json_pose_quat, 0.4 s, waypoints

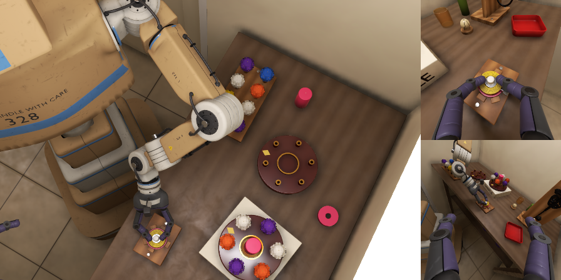R 361 -210 285, 29 83 -48, 95 -20 23, 126, tips 0 -74 146, 0 74 147. L 439 71 47, 72 -30 -63, -39 -92 0, 18, tips 0 17 146, 0 -17 146. Base. Camera 608 156 1422, -24 12 -96, 46 89 0
{"right": {"position": [0.361, -0.210, 0.285], "rotation": [0.239, -0.629, -0.587, -0.451], "gripper": 0.126, "thumb": [0.000, -0.074, 0.146], "index": [0.000, 0.074, 0.147]}, "left": {"position": [0.439, 0.071, 0.047], "rotation": [0.086, 0.885, -0.179, 0.422], "gripper": 0.018, "thumb": [0.000, 0.017, 0.146], "index": [0.000, -0.017, 0.146]}, "base": [0.000, 0.000, 0.000]}

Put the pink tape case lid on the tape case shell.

{"right": {"position": [0.361, -0.211, 0.285], "rotation": [0.238, -0.629, -0.587, -0.451]}, "left": {"position": [0.439, 0.071, 0.058], "gripper": 0.022, "thumb": [0.000, 0.020, 0.146], "index": [0.000, -0.019, 0.147]}}
